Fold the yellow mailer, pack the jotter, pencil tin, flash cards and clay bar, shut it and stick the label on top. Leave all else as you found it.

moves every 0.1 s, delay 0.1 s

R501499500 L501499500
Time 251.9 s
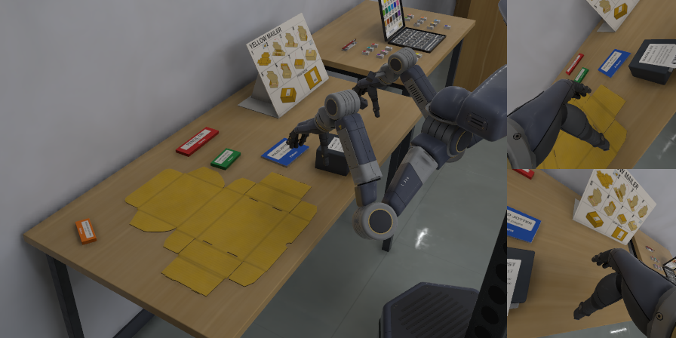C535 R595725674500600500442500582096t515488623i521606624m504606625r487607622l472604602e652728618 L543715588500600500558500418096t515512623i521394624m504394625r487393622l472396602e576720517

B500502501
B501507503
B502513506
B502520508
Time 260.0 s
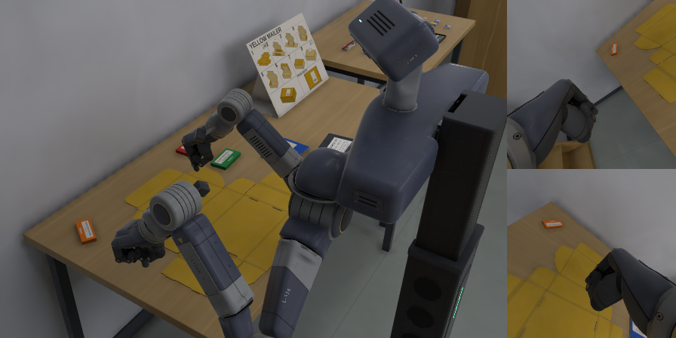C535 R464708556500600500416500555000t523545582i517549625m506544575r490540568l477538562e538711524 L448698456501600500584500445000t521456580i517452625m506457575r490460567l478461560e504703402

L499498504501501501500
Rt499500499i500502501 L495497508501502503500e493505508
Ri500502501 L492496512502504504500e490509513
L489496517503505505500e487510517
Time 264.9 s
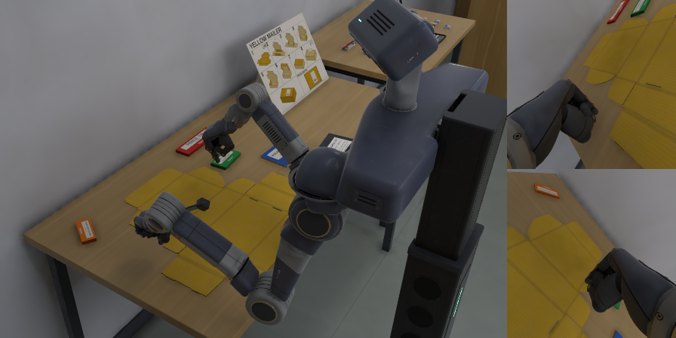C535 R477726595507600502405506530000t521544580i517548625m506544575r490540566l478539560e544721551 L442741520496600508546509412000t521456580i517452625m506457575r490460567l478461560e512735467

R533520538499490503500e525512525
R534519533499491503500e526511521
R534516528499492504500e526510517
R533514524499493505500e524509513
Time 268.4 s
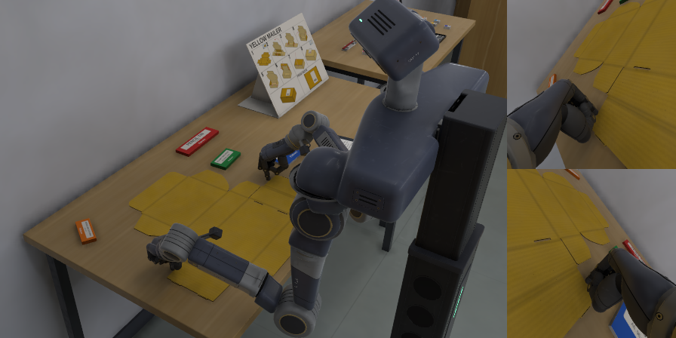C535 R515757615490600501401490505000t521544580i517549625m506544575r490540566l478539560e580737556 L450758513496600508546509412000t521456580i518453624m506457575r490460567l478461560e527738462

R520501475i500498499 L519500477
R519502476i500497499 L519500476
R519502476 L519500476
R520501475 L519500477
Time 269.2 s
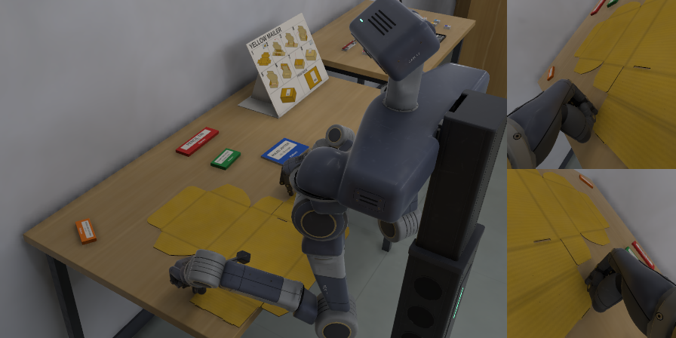C535 R531757595490600501401490505000t521544580i518546624m506544575r490540566l478539560e599738538 L467757493496600508546509412000t521456580i517451625m506457575r490460567l478461560e547737457

R514501488i500501500 L513500488
R511501491 L511500492
R507501494i499502501 L506500496i500502499
Ri499502501 Li500501500
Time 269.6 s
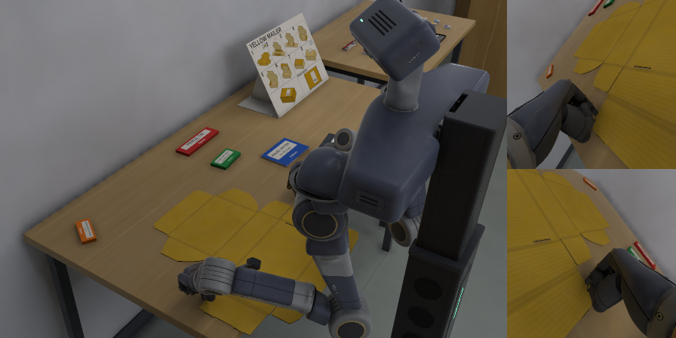C535 R536757591490600501401490505000t521544580i517547624m506544575r490540566l478539560e605736532 L472757488496600508546509412000t521456580i517453624m506457575r490460567l478461560e553736456

Ri499502500 L501500500
Ri500500499 Li500501500
R500501500i500501500 L500500500i500499500
R497498502 L496497503i499498501
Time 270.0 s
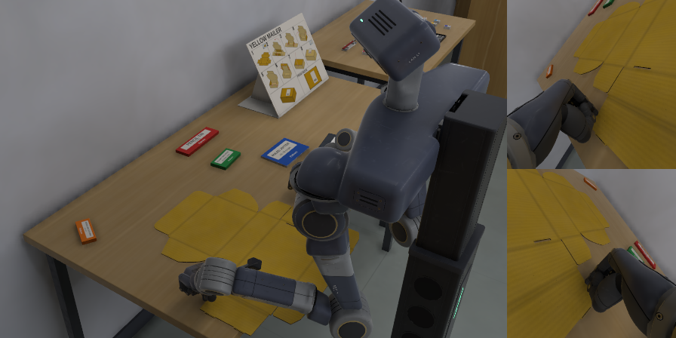C535 R536758590490600501401490505000t521544580i518546624m506544575r490540566l478539560e605736531 L472758488496600508546509412000t521456580i517454624m506457575r490460567l478461560e554736456

R494493504 L493493505
R495484503i499502501 L495484504
R498477501 L498476501i500499500
R501473500i500502501 L500473499
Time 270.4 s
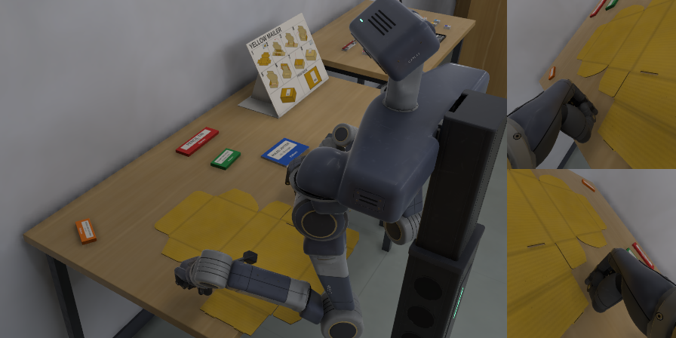C535 R534753592491600501401491505000t521544580i517546624m506544575r490540566l478539560e602737535 L470753490496600508546509411000t521456580i517452625m506457575r490460567l478461560e550737457

R502474499 L501475499
R501484499 L501485499
L501495499
hold
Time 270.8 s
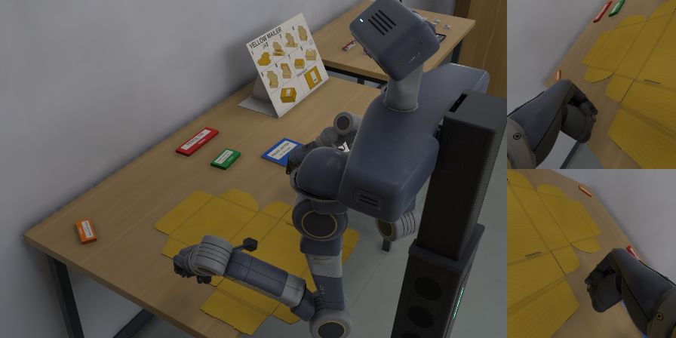C535 R534744592491600501401491505000t521544580i518547624m506544575r490540566l478539560e598738539 L470744490496600508546509412000t521456580i517452624m506457575r490460567l478461560e543738458

hold
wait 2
L500500500
hold
L500500500
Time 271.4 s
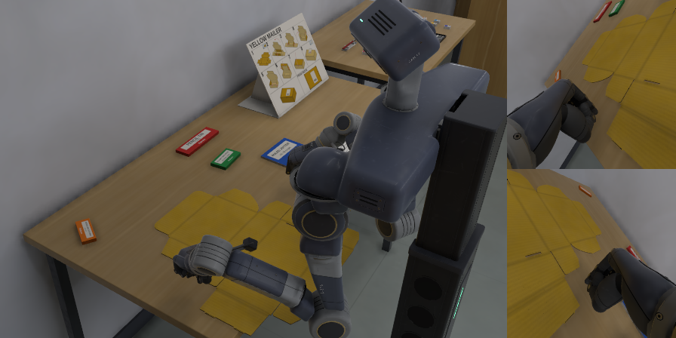C535 R534745592491600501401491505000t521544580i518547624m506544575r490540566l478539560e598738539 L470744490496600508546509412000t521456580i517452624m506457575r490460567l478461560e543738458

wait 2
Li500502499
Lt499500508i499494502
Lt498507528i498474505
Lt496531542i498455503
Lt495554533i499457499l501500500
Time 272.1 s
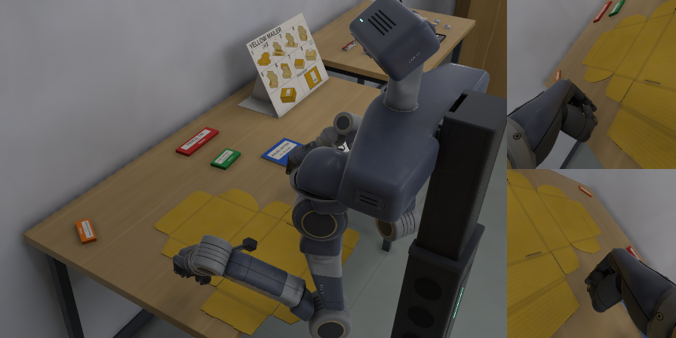C535 R534745592491600501401491505000t521544580i518547624m506544575r490540566l478539560e598738539 L469744490496600508546509412000t520458599i515435628m506457575r490460567l478461560e543738458

Lt496548515i500468495
Lt498526501
Lt499510498
Li500497499
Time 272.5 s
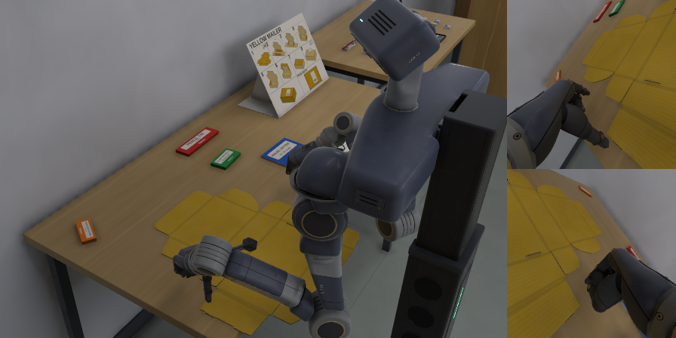C535 R534745592491600501401491505000t521544580i518547624m506544575r490540566l478539560e598738539 L469744490496600508546509412068t515509624i515396624m506457575r490460567l478461560e543738458

hold
R502500498500499500500 L500500503500499500500t500495501i500504501
R509502487500492502500 L494500519497497498500t500488501i500511501
R518504476499486503500 L488500537494494495500t500485500i500512501
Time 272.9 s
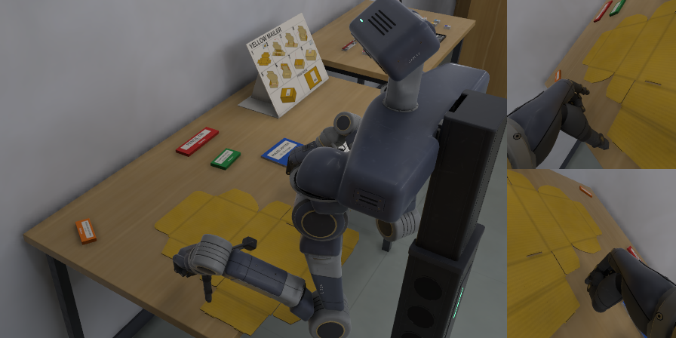C535 R536745589490599500401490499000t521544580i518547624m506544575r490540566l478539560e599737537 L468745493498600506548506412063t515506624i515400625m506457575r490460567l479461560e541738458

R521505471498484504500 L485499546493493495500t500487496i500513495
R521505471498483504500 L485500547493493495500t500489490i500513488
R521505471499483504500 L485500546493492495500t501488484i501513483
R521505470499483504500 L485500546493492495500t501490487i501510488
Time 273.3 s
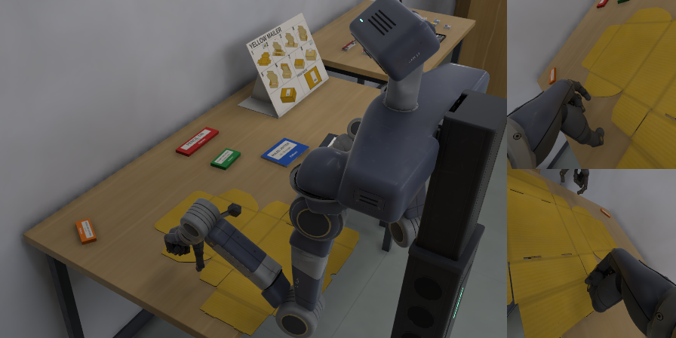C535 R544747578485599496404484478000t521544580i518547624m506544575r490540566l478539560e604736530 L462745511505600496556493417038t515491618i515418617m506457575r490460567l479461560e528738461

R521506470498483504500 L485500546493493495500t500496497i500502499m500500499r500499499l500499499
R521506471498483504500 L485500546493493495500t500491498i501508499m500500497r500500498l501499498
R520506470498483504500 L485500546494493495500t500499499i500498500m499500500r499500500l501500500
R518506469498483504500e524487488 L485500546494493496500t500494498i501506496m500500499r500500499l500500499
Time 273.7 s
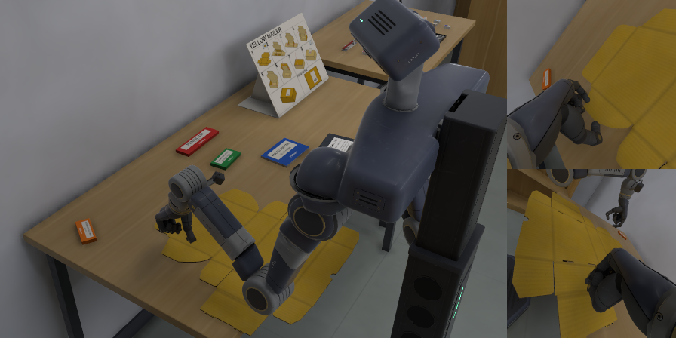C535 R553749565481598489414478454000t521544580i518547624m506544575r490540566l478539560e611731522 L455745531515598485564479426023t516480609i516427610m506457573r490460565l479461559e511733473

R515505466497484504500e535482491 L485500546493493496500t500502498i500498498m500500502r500500501l500500501
R512505463496486504500e540478494 L485501545494493495500i500499499
R510506462496486504500e538478496 L484505542497495497500m500500501
R509505461496486504500 L481510538499497499500
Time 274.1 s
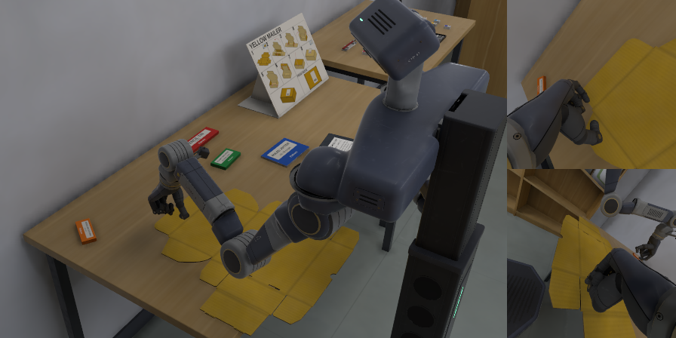C535 R560752547478595478431469435000t521544580i518547624m506544575r490540566l478539560e629721517 L447746554525594477569466436025t516481607i516425607m506457574r490460566l479461560e496719492

R509505461496486504500 L480514535500499500500
R509505463496487504500 L481514532
R506503477498492502500 L489509519
hold
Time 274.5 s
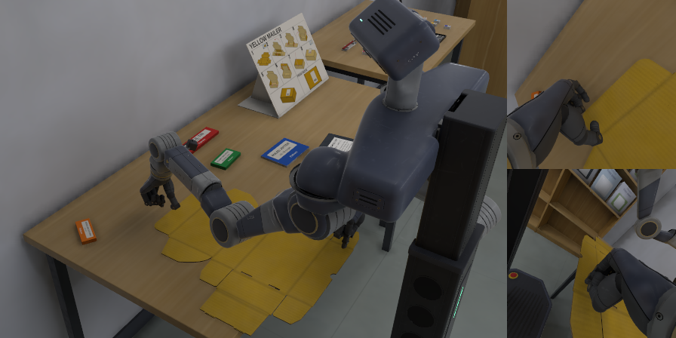C535 R563754533478593470444463426000t521544580i518547624m506544575r490540566l478539560e636715515 L440751566526594476569465437026t516481607i516425608m506457574r490460566l479461560e491709500

hold
hold
hold
hold
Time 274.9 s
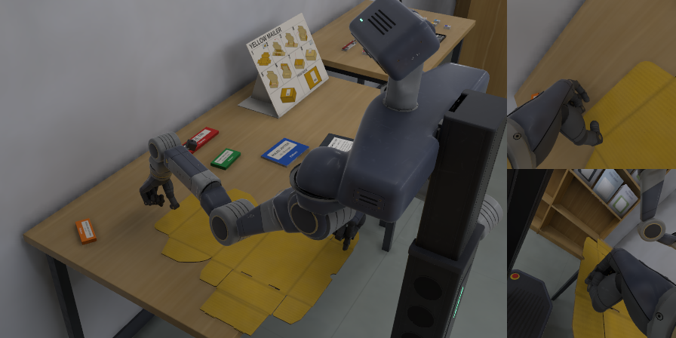C535 R563754532478593470445463425000t521544580i518547624m506544575r490540566l478539560e637714515 L439752567525594477570466437026t516481607i516425608m506457574r490460566l479461560e491708501

hold
R500500500
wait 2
R501500499
hold
R501502500 L500503500
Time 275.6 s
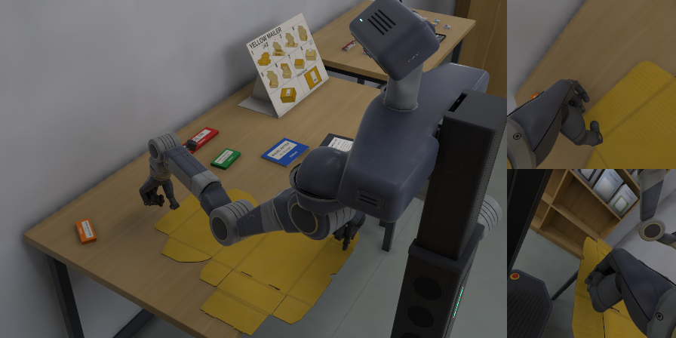C535 R563754533478593470445463425000t521544580i518547624m506544575r490540566l478539560e636714515 L439752567525594477570466437026t516481607i516425608m506457574r490460566l479461560e491708501

R501505501500500501500 L500509501
R500508502 L501512502
R500509501 L501513502
R501509500 L501511501
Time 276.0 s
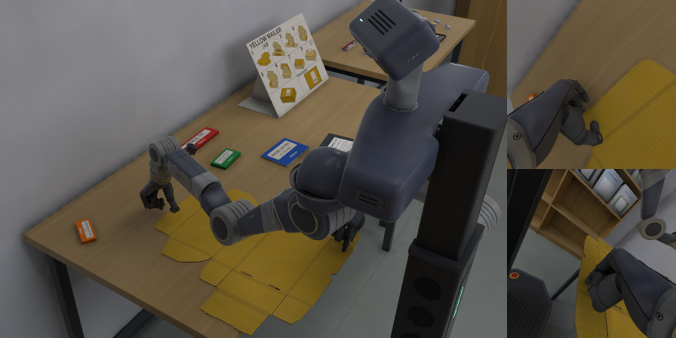C535 R563757533477593470445462425000t521544580i518547624m506544575r490540566l478539560e636715515 L439756567525594477570466437026t516481607i516425608m506457574r490460566l479461560e491708501

R501510499 L501505500500500500500
R501508499
Ri499501500
L503499497
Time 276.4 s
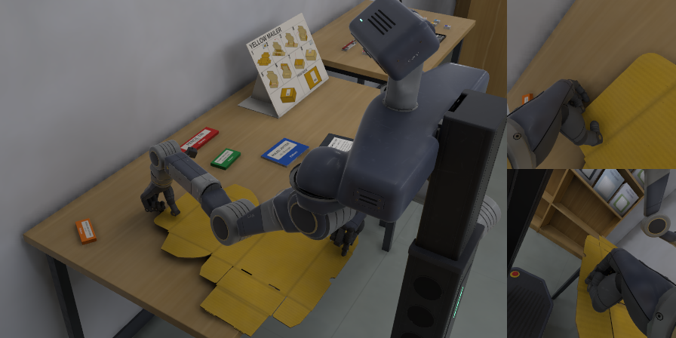C535 R563760533477593470445462425000t521544580i518547624m506544575r490540566l478539560e636715515 L439758568525594477570466437026t516482607i516425608m506457574r490460566l479461560e491708501

R500500499 L509499493
Ri499502501 L513499491
L514499491
L511500493
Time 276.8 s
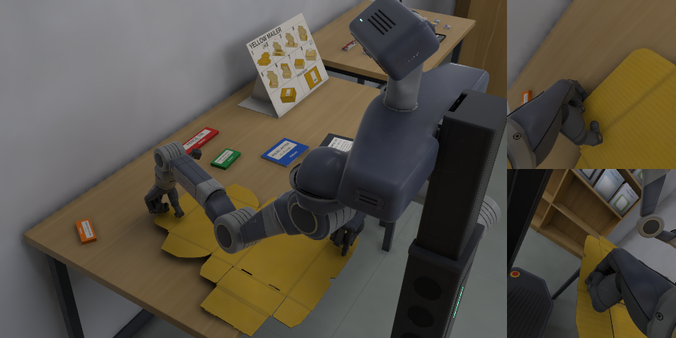C535 R563760533478593470445462425000t521544580i517547624m506544575r490540566l478539560e636715515 L443758565525594477570466437026t516481607i516425608m506457574r490460566l479461560e494712499

L505500496
L502500498
Li500501500
Li500502500
Li500502499
R501498499i500499500
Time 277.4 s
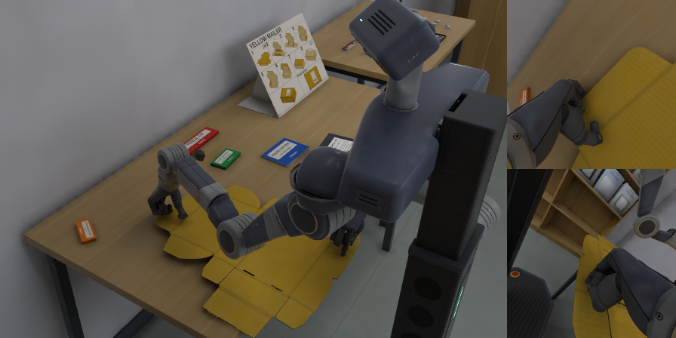C535 R563760533478593470445462425000t521544580i517548625m506544575r490540566l478539560e636715515 L445758564525594477570466437026t516481606i516424608m506457574r490460566l479461560e495715497

R501494499
R500490500i499500500
R500489500i500501500
R492488504i500501500 Lm500499500
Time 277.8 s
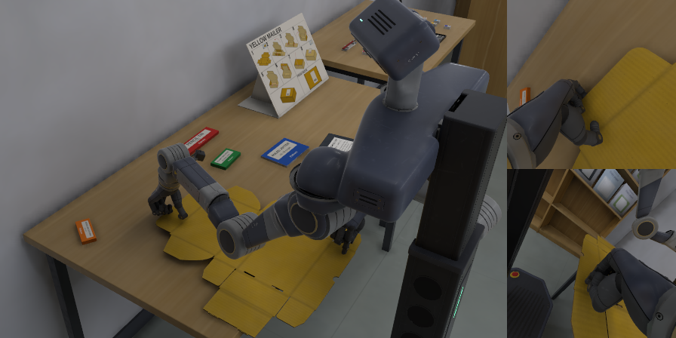C535 R563758533478593470445462425000t521544580i517547624m506544575r490540566l478539560e636715515 L445758564525594477570466437026t516481606i516425608m506457574r490460566l479461560e495715497

R478485513500501500500
R465485520500506500500i500499500 Li500502499
R458489523500513499500i500500501
R455492523501517499500i500499500 Lm500500501
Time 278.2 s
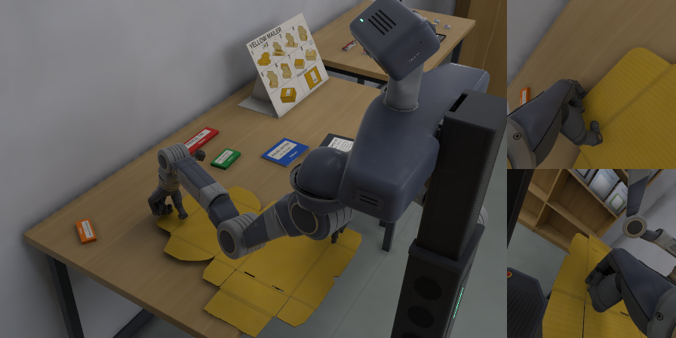C535 R554752539476593471442463427000t521544580i517548624m506544575r490540566l478539560e630723521 L445758564525594477570466437026t516481606i516425607m506456574r490460566l479461560e495715497

R454493522501518499500i500499500
R454494522501519500500i500501500
R454494523501519500500 Li500501500
R453494521501519500500 Lm500500501
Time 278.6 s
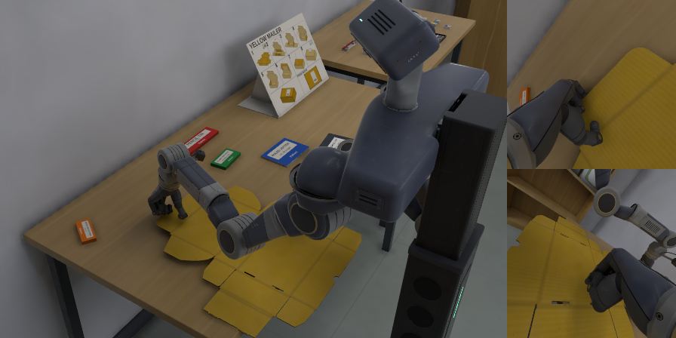C535 R533749549472593478424464445000t521544580i517546624m506544575r490540566l478539560e619731528 L445758564525594477570466437025t516481607i516425607m506456574r490460566l479461560e495715497

R452495519501519500500i500502501
R452498514501519501500
R450500508500519503500 Li500500499
R449501504500519504500
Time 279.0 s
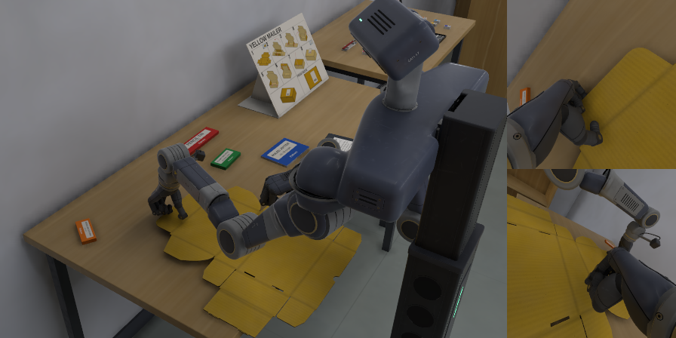C535 R511747558467594488412465468000t521544580i518547624m506544575r490540566l478539560e609735536 L445758564525594477570466437025t516481607i516425608m506457575r490460566l479461560e495715497

R449502502501520505500
R449502502501520505500
R449502502500519504500
R457508501500516504500
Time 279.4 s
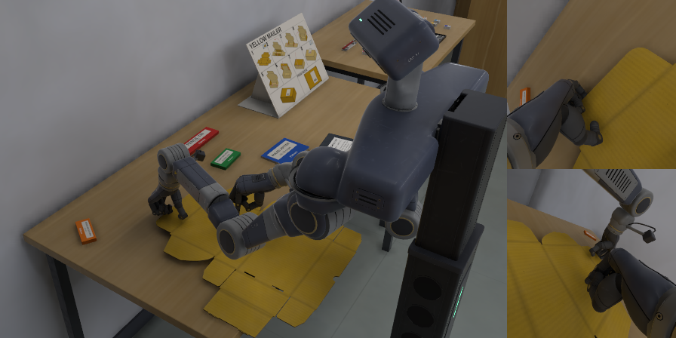C535 R487748560460592498409460495000t521544580i518548625m506544575r490540566l478539560e601738543 L445758564525594477570466437026t516481607i516425607m506456575r490460566l479461560e495715497

R472519500501510504500
R486523499501505502500
R496518499
R501513500500501500500 Lm500500499
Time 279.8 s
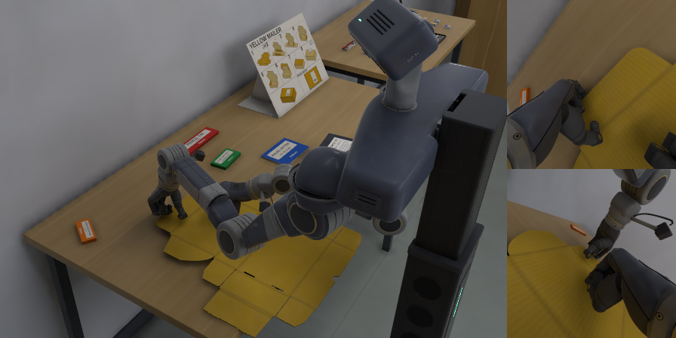C535 R473754560457590505411456510000t521544580i518548625m506544575r490540566l478539560e594738547 L445758564525594477570466437026t516481607i516425607m506456575r490460566l479461560e495715497

R502512500i499500500
R502511500 Li500501500
R502509500
hold
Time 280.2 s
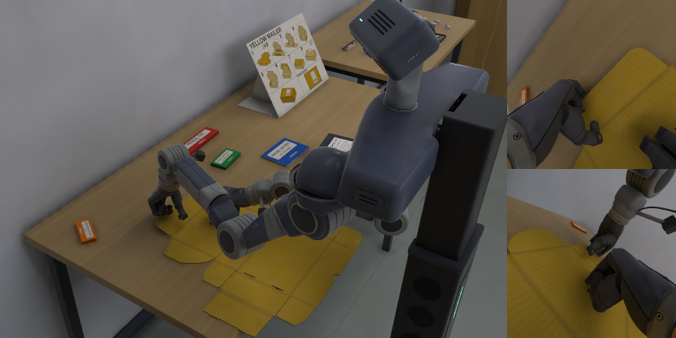C535 R473757560455589505411455511000t521544580i517548625m506544575r490540566l478539560e595738547 L445759564525594477569466437026t516481607i516424608m506456574r490460566l479461560e495715497

hold
L502493499504500504500i500503499
L504488497508500508500
L507485495508500508500
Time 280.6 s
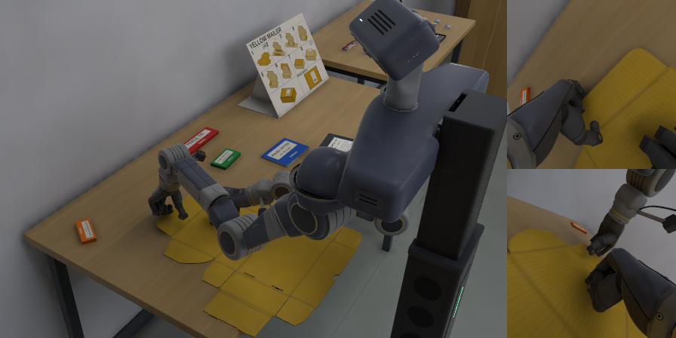C535 R473757560455589505411455511000t521544580i517548625m506544575r490540566l478539560e595738547 L445758564523595479570468436027t516481607i516423609m506456574r490460566l479461560e496717496

L509485493506500507500i501504498
L514485490507500508500
L519486488509500510500i501505497
R502507500i500501500 L522491485509500510500
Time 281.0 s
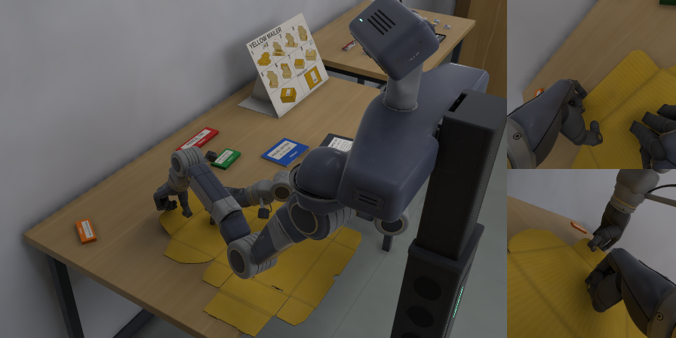C535 R473757560455589505411455511000t521544580i517548624m506544575r490540566l478539560e595738547 L449752561511599490573485433027t516481606i516423608m506456574r490460566l479461560e503725488

L524497484508500509500i501506497m500500501
L524503484507500507500
L523508486506500506500i501507498
L515508491503500503500
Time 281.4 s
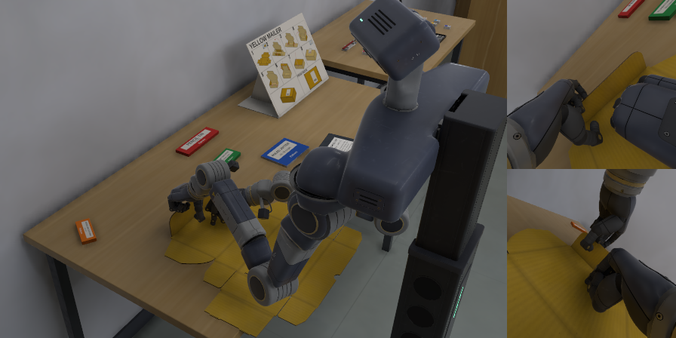C535 R473758560455589505411455511000t521544580i518546624m506544575r490540566l478539560e595738547 L458749556497600503574505433027t516482607i516423607m506457573r490460566l479461560e515734477

Ri499503501 L504506497i501507498
L490501506496500496500
L479498513492500492500
L474501517490500490500i500503500m500499502
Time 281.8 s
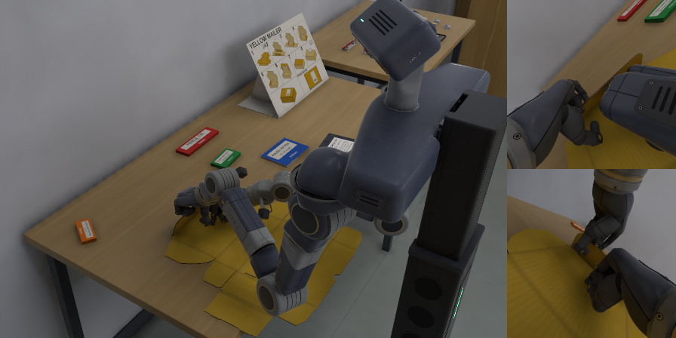C535 R473757560455589505411455511000t521544580i517547624m506544575r490540566l478539560e595738547 L459750555495600505574507433025t516482607i517427606m506457573r490460566l479461560e517735475

L475502516491501489500
L478492512494501492500i500500501
Ri499503501 L480477506497500497500
L486469492i499497501
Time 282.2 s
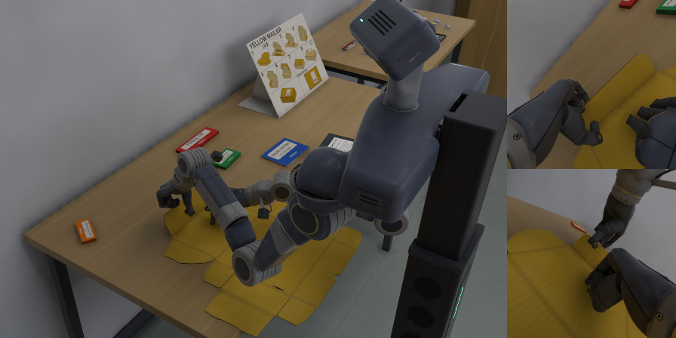C535 R473757560455589505411455511000t521544580i517547624m506544575r490540566l478539560e595738547 L449748561509599492573488433024t516481607i517429607m506456575r490460566l479461560e503725488

L491469479i499496501m500501499
Ri499503501 L496481483
L499493494
hold
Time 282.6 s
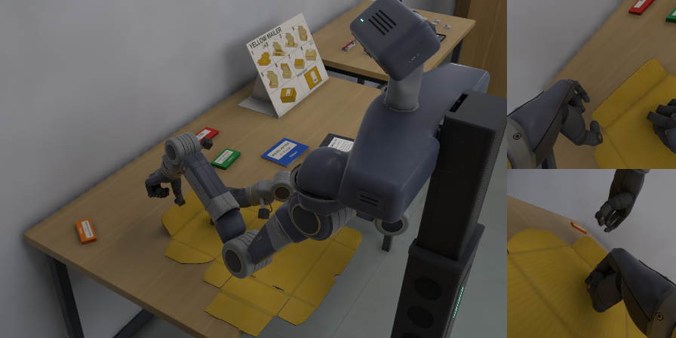C535 R473757560455589505411455511000t521544580i517548624m506544575r490540566l478539560e595738547 L444736556509599492573488433025t516481607i516425608m506457574r490460566l479461560e498722489

hold
R504499498500499499500i499503501
R508491496
R510479494
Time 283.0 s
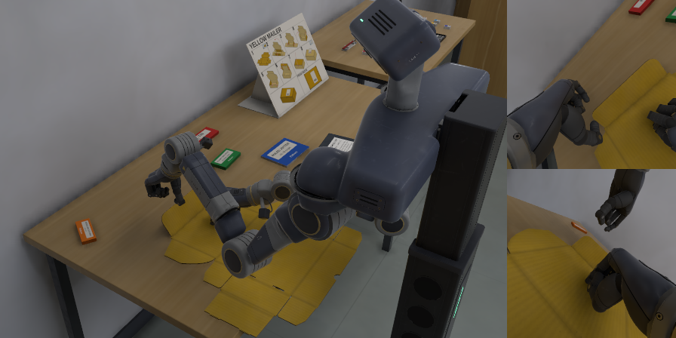C535 R474757560456590505411456511000t521544580i517550625m506544575r490540566l478539560e595738547 L444736555509599492573488433025t516481607i516425608m506457574r490460566l479461560e498722489

R511471493i500498499 L501499499500500500500
R511469493
R510471493
R506483496i500498500
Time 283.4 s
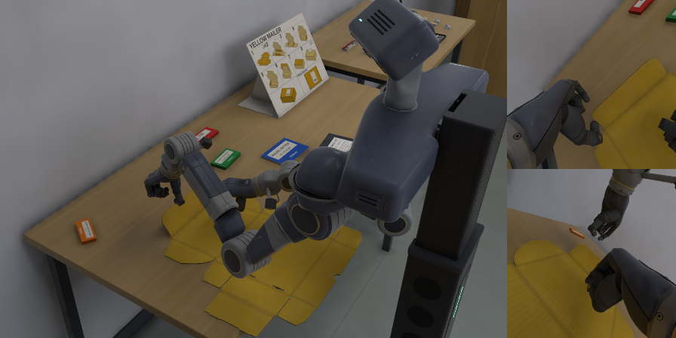C535 R478746558456590505411456511000t521544580i517548624m506544575r490540566l478539560e597738546 L444736555510599492573487433025t516481607i516425608m506457574r490460566l479461560e498722489

R502495499i500498499
Ri500498500
hold
Ri500502501 B499500500
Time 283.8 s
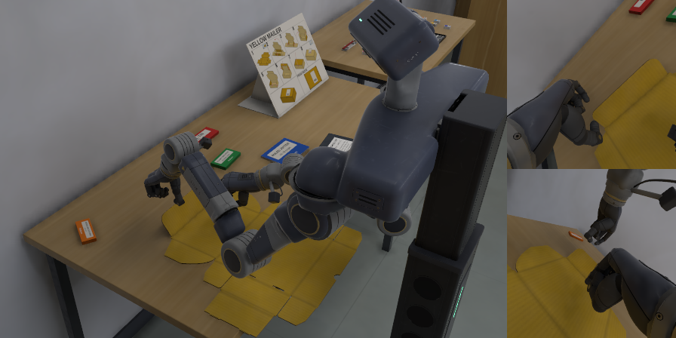C535 R479742557456590505411456511000t521544580i517547624m506544575r490540566l478539560e596738546 L444736555510599492573487433025t516481607i516425608m506457574r490460566l479461560e498722489

B491499500
R501499499 B476499501
B461498502
B452498502
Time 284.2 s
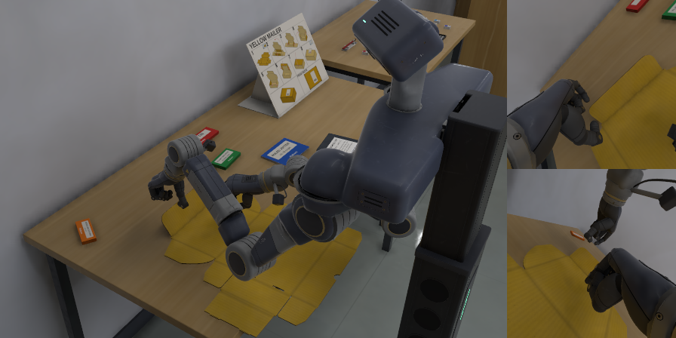C535 R484743554457590504411456511000t521544580i517548625m506544575r490540566l478539560e601738544 L449737552510599491573486434025t516481607i516425608m506457574r490460566l479461560e502722487

B450498502
B454498502
B465498501
B480499501
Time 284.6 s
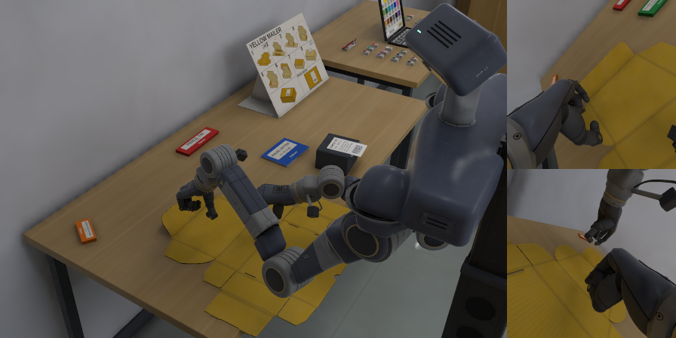C535 R504741541456590504411456510000t521544580i517548625m506544575r490540566l478539560e619738533 L469736540509599492574488434025t516481607i516425608m506457574r490460566l479461560e521722475

L498502502
hold
hold
hold
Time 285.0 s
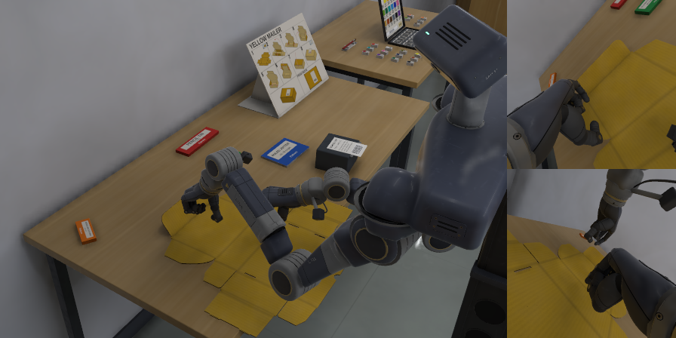C535 R505742540456590504411456510000t521544580i517548625m506544575r490540566l478539560e623738531 L470737539510599492574487434025t516481607i516425608m506457574r490460566l479461560e525722473

hold
hold
hold
hold
